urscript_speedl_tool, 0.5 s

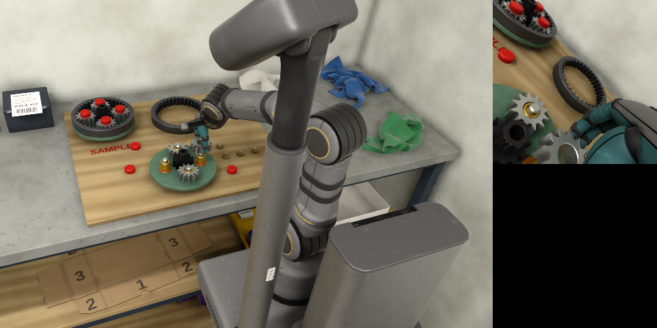R -45 717 950, 0 100 0, -27 0 96, 36, tips 12 11 105, 20 60 105, 5 59 105. Base. Camera 814, 6 63 77, 100 -10 0

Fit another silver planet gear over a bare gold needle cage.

speedl(in_tool([0.000, 0.000, 0.051, 0.00, 0.00, 0.01]), a=5)
rq_move(188)
set_thumb([0.000, 0.000, 0.000])
set_index([0.000, 0.000, 0.000])
set_middle([0.000, 0.000, 0.000])
set_base([0.000, 0.000, 0.000])
